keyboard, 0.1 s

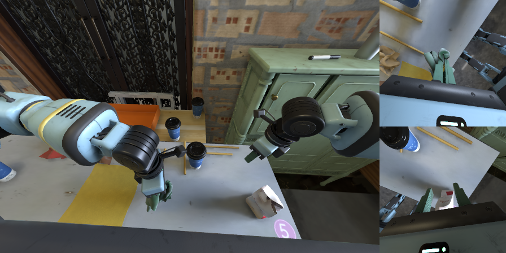R 230 394 248, -10 98 14, 82 0 57, 51. L -88 421 155, 9 100 1, 22 -1 -98, 3. Base. Head 3 45. Camera 628, 0 71 71, 100 0 0

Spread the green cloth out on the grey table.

L> a16 f1 q1 j2 x3
